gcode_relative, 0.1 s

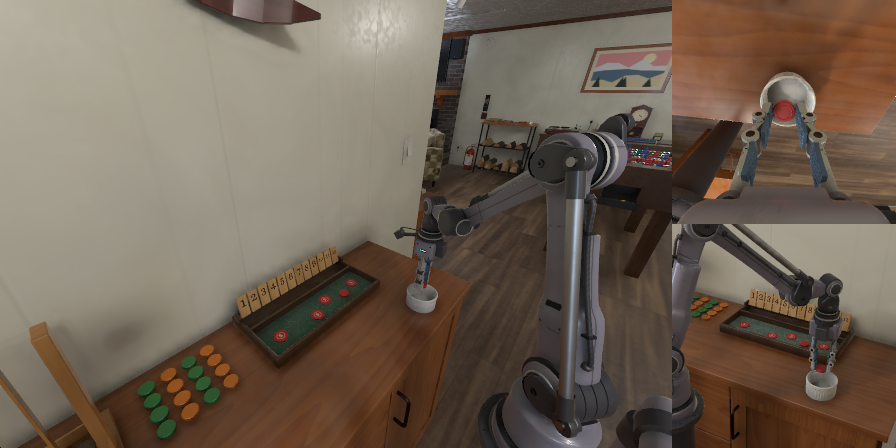R 335 -258 92, 1 0 -100, 11 -99 0, 30. Camera 62 412 599, 61 -66 -43, -73 -68 0

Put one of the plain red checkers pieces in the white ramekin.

G91 G1 X-0.9 Y-0.4 Z-1.2 A0.0 B0.0 C0.0 S0.0
